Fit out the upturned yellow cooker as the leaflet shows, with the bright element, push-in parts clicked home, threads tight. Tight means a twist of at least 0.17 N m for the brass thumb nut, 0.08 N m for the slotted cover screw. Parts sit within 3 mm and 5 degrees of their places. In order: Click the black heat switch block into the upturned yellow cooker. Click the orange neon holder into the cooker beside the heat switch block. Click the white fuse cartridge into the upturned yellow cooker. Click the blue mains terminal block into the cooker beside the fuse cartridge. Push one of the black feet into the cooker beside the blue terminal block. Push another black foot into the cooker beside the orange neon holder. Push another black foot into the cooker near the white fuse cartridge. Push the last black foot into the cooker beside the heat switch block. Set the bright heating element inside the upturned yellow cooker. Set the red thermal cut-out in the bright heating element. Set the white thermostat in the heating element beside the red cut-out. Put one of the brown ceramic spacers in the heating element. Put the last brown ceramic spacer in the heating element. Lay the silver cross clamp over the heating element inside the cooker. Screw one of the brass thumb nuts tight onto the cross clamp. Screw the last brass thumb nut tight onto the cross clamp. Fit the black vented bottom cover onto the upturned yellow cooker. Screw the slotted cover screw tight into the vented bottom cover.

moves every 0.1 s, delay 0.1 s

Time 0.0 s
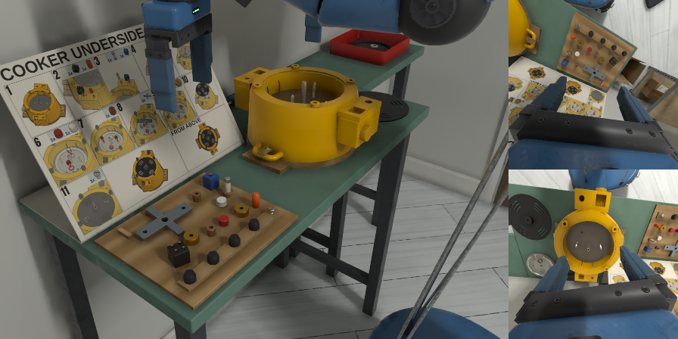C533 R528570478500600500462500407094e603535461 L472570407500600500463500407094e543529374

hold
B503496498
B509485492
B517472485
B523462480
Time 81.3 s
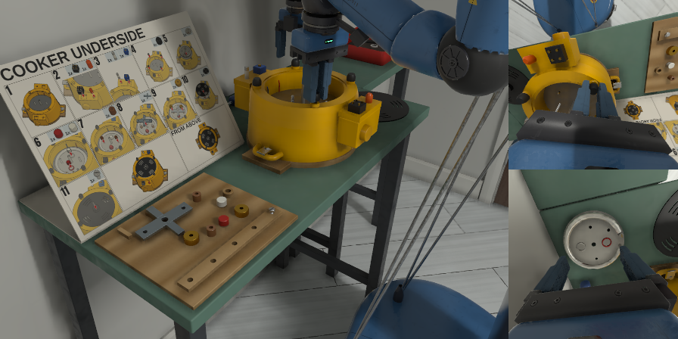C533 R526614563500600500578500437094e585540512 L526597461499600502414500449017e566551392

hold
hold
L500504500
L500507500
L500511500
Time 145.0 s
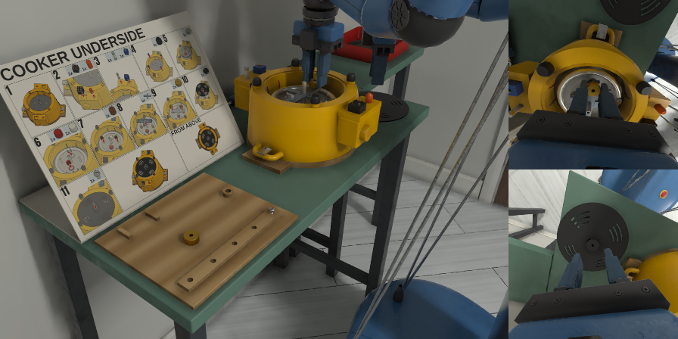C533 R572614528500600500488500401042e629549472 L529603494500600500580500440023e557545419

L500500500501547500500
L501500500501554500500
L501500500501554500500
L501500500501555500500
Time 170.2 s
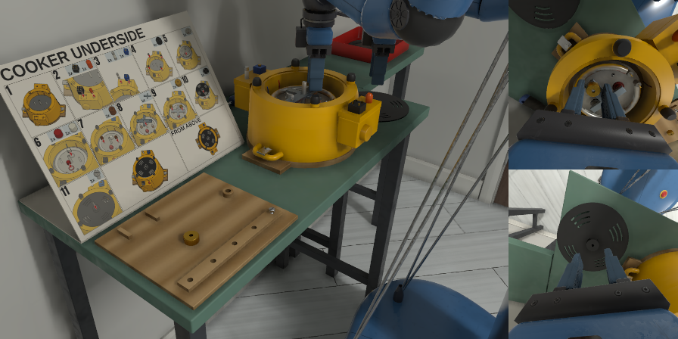C533 R572614528500600500488500401042e629549472 L529604494500600500499500400024e557545419

L500500500500500500500
hold
L500500500500500500491
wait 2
L500500500500521500500
L500500500500542500500
L500500500500549500500
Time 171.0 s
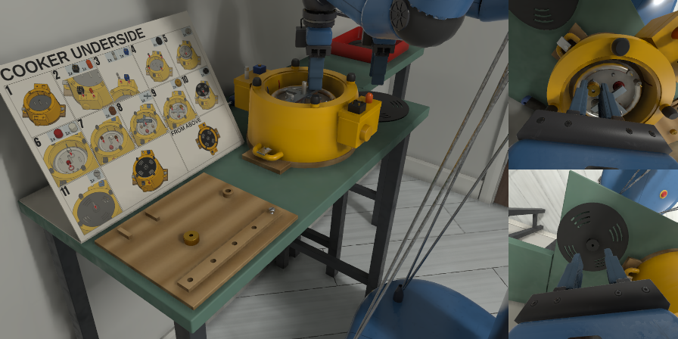C533 R572614528500600500488500401042e629549472 L529604494500600500477500403023e557545419

L500500500500549500500
L500500500500549500500
L500500500500549500500
L500500500500549500500
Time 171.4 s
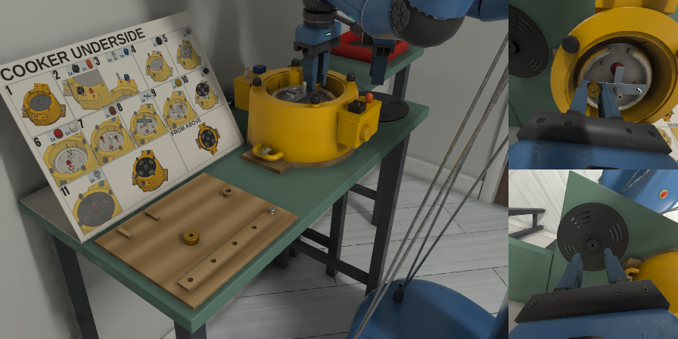C533 R572614528500600500488500401042e629549472 L529604494500600500416500445023e557545419

L500500500500549500500
L500500500500550500500
L500500500500550500500
L500500500500549500500
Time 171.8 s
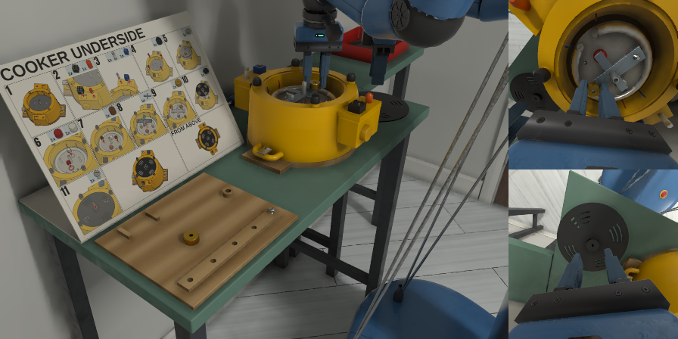C533 R572614528500600500488500401042e629549472 L529604494500600500402500518023e557545419

L500500500500548500500
L500500500500542500500
L500500500500537500500
L500500500500534500500
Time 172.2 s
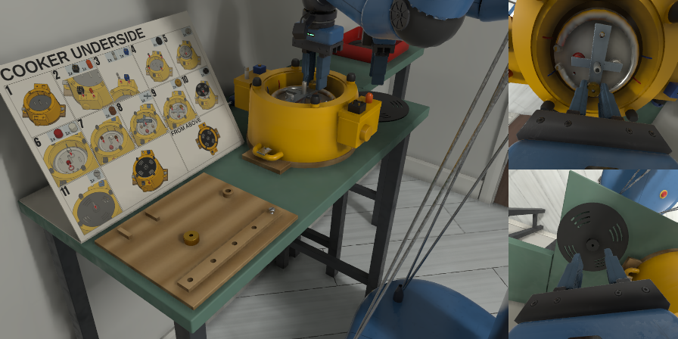C533 R572614528500600500488500401042e629549472 L529604494500600500435500576023e557545419

L500500500500533500500
L500500500500533500500
L500500500500534500500
L500500500500534500500
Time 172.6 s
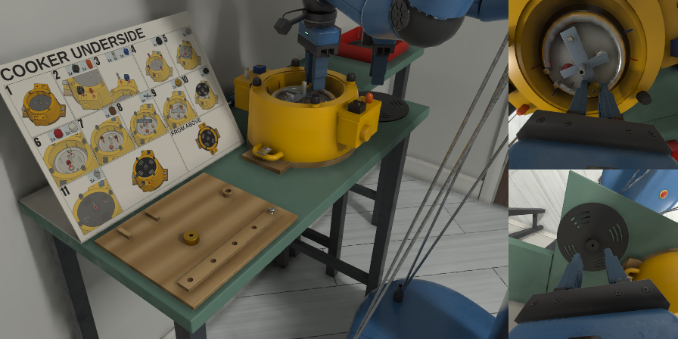C533 R572614528500600500488500401042e629549472 L529604494500600500486500599023e557545419

L500500500500533500500
L500500500500526500500
L500500500500488500500
hold
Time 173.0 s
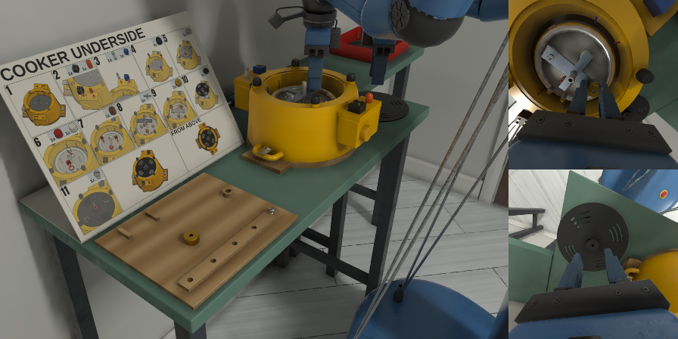C533 R572614528500600500488500401042e629549472 L529604494500600500515500599024e557545419

hold
hold
hold
L500500500500516500500
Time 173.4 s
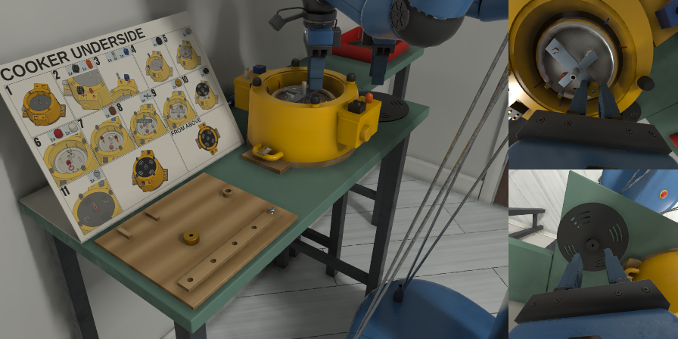C533 R572614528500600500488500401042e629549472 L529604494500600500500500600023e557545419

L500500500500533500500
L500500500500540500500
L500500500500537500500
L500500500500523500500
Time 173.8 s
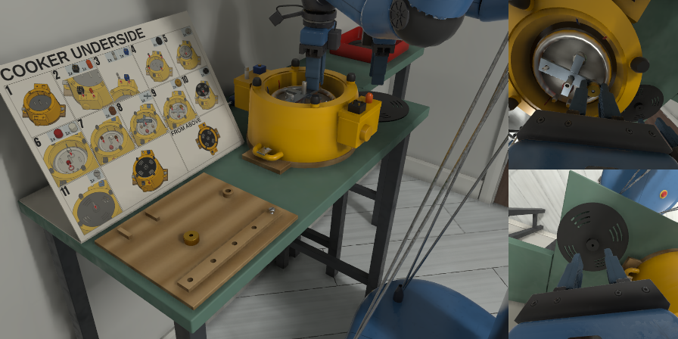C533 R572614528500600500488500401042e629549472 L529604494500600500552500585024e557544419

hold
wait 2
L501500500500502500510
L501500500500502500509
hold
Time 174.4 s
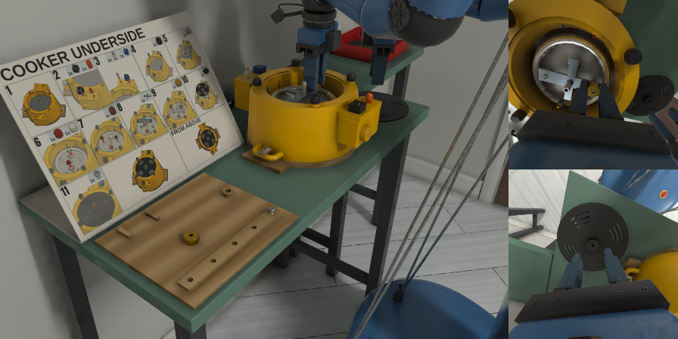C533 R572614528500600500488500401042e629549472 L529604494500600500555500583024e557544419

hold
hold
hold
L499493499
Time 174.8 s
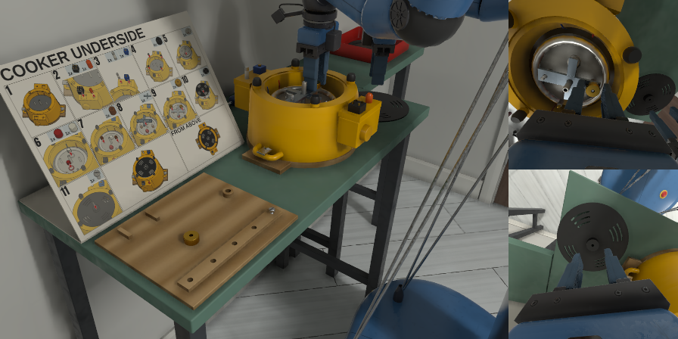C533 R572614528500600500488500401042e629549472 L530604495500600500556500583033e557544419

L499482499
L496476493500496500500
L489477481500490500500
L482485468500485500500
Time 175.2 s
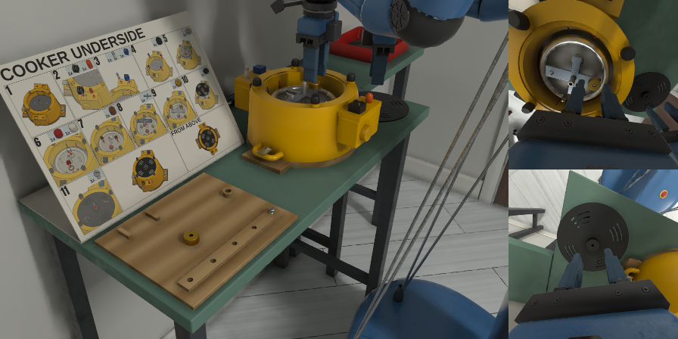C533 R572614528500600500488500401042e629549472 L528596492500600500552500585033e557545417

L477495460500482500500
L475502457500480500500
L474504456500479500500
L474504457499479500500
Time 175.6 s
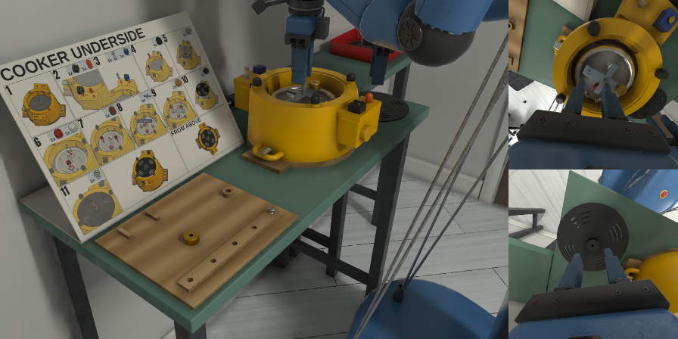C533 R572614528500600500488500401042e629549472 L518594474500600501526499597033e558549405

L475504457499479500500
L475506457500479500500
L475508457500480500500
L475510457499480500503
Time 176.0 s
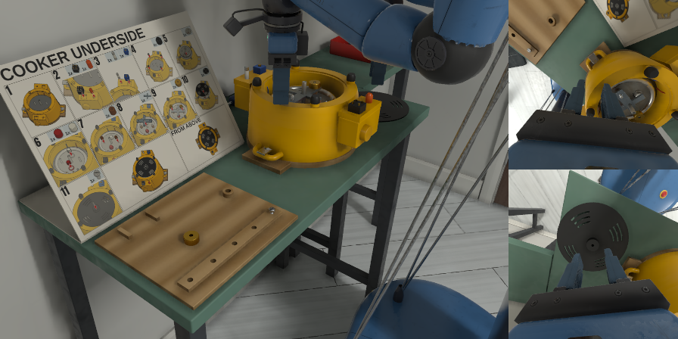C533 R572614528500600500488500401042e629549472 L506597455501600501494499600033e560550396

L475513458499479501500
L475515459499479501500
L476516459499479500500
L475516459499480500500
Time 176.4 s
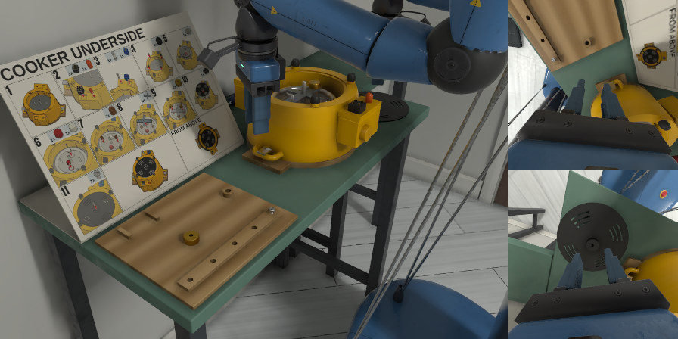C533 R572614528500600500488500401042e629549472 L495603436500600501463500593035e561551392

L475516459500480501500
L475516459500479501500
L475516459499479500500
L475516459499480500500
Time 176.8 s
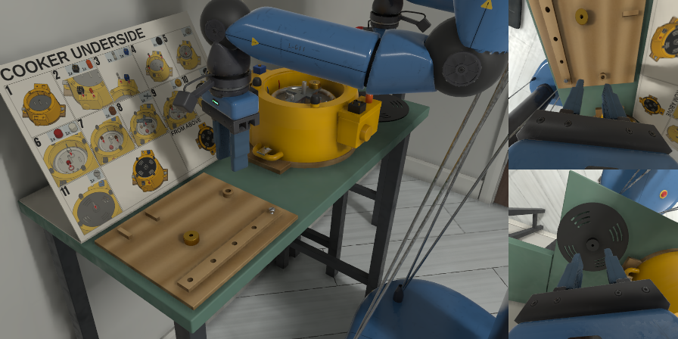C533 R572614528500600500488500401042e629549472 L484610418500600501435500576036e558550391

L476516459499480501500
L478515464499481501500
L482515472499485500500
L487515481500490500500
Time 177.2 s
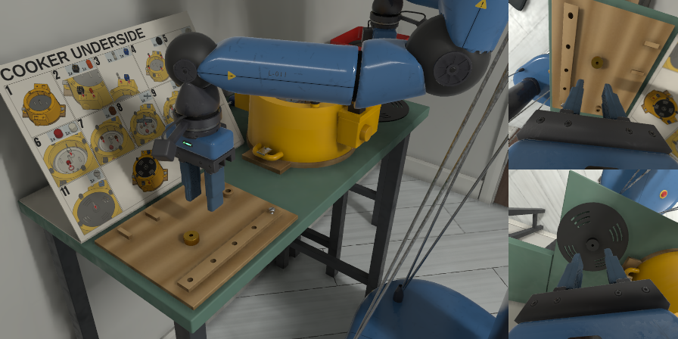C533 R572614528500600500488500401042e629549472 L474617401500600500416500554036e552549390

L494516491
L498513497
L500506499499500501500
hold
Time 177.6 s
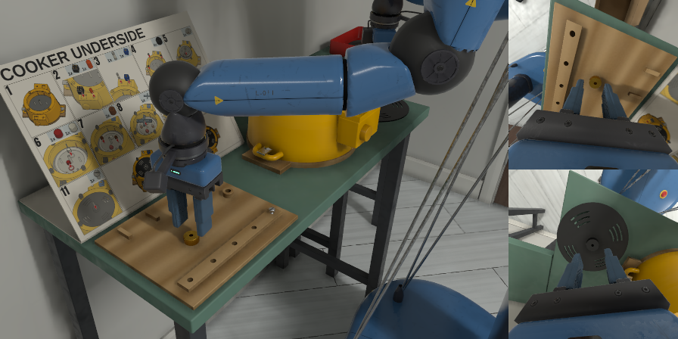C533 R572614528500600500488500401042e629549472 L472623397501600501413500549036e550549389

hold
hold
L498507502
L497514502500501500500
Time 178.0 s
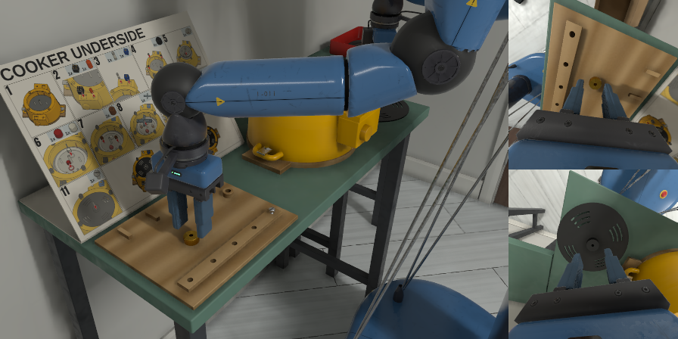C533 R572614528500600500488500401042e629549472 L472624397500600500413500549036e549549389

L498514501
L499510501
L500505501
L500501500
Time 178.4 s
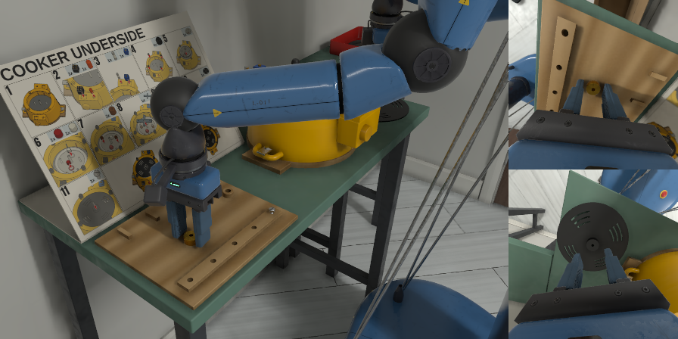C533 R572614528500600500488500401042e629549472 L471629398500600500413500549036e547549390

hold
L501500500500500500465
hold
L500500500
hold
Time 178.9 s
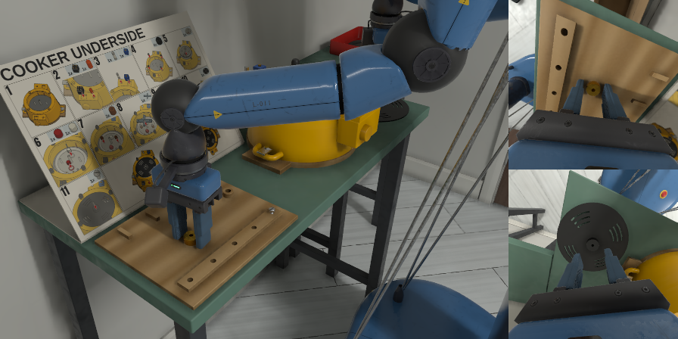C533 R572614528500600500488500401042e629549472 L471629398500600500413500549035e547549390

hold
hold
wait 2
L500495500
L501490501500499500500
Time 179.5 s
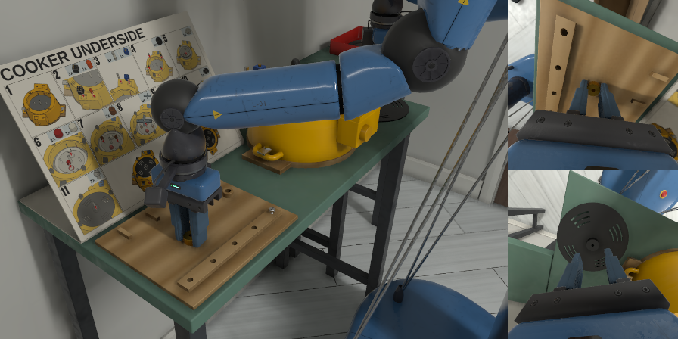C533 R572614528500600500488500401042e629549472 L471628398500600500413500549023e548549390

L505482508500495500500
L510475517500491500500
L516475528500484500500
L521479537500479499500
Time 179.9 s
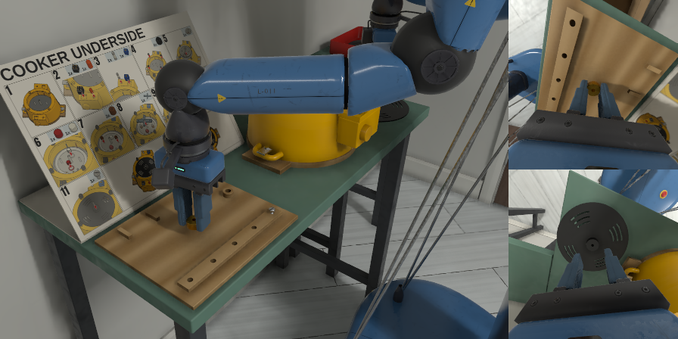C533 R572614528500600500488500401042e629549472 L474620403499600500408499540023e553550390

L523480541500477499500
L523480542501476500500
L523481542501476500500
L523481541500476499500
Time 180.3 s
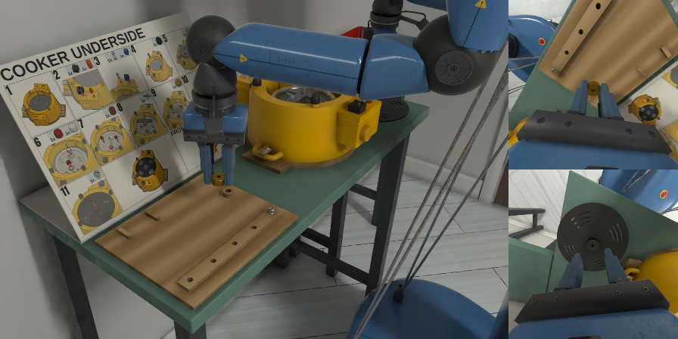C533 R572614528500600500488500401042e629549472 L484611421499600500400499505023e559550392

L523481541500476499500
L523480542501476500500
L522480542501476500500
L523481542500476499500
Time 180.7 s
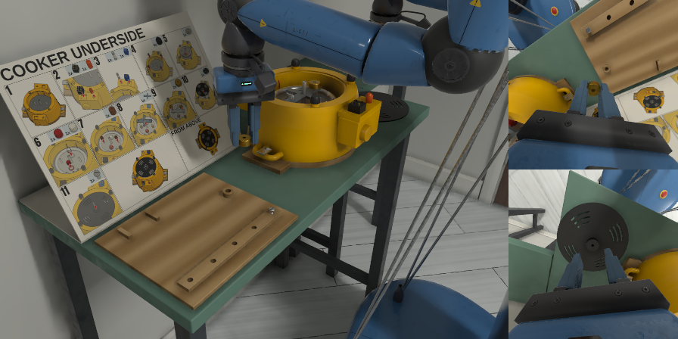C533 R572614528500600500488500401042e629549472 L496602442499600500407499464023e560550394

L523482542500476499500
L523484543501476500500
L524488544501476500500
L524491544500477499500
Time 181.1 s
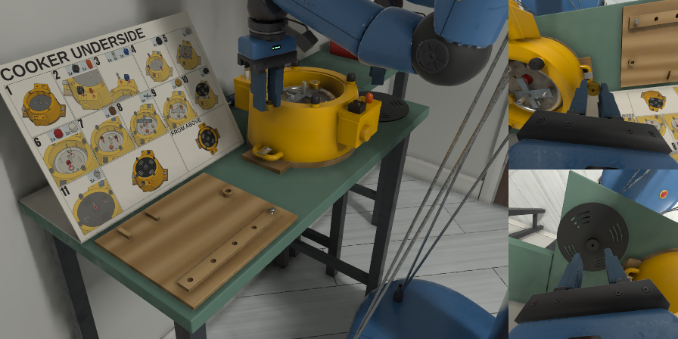C533 R572614528500600500488500401042e629549472 L505595458499600500423499437023e557549400

L523494543500477499500
L521497539501479500500
L515506527501486500500
L508513514501493500500
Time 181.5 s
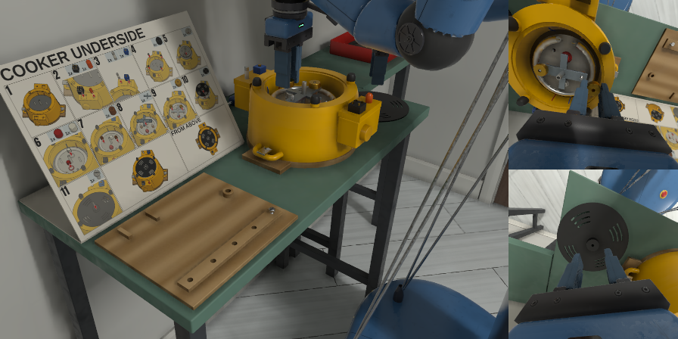C533 R572614528500600500488500401042e629549472 L515594476500600500447500415023e556548409

L503514505500497500500
L500510501
hold
L500501500
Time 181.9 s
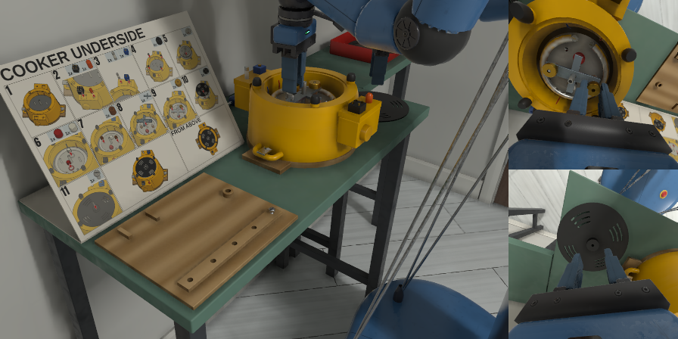C533 R572614528500600500488500401042e629549472 L516599478500600500451499413023e556547409

hold
hold
L500503500501500500500
L500506500502500501500
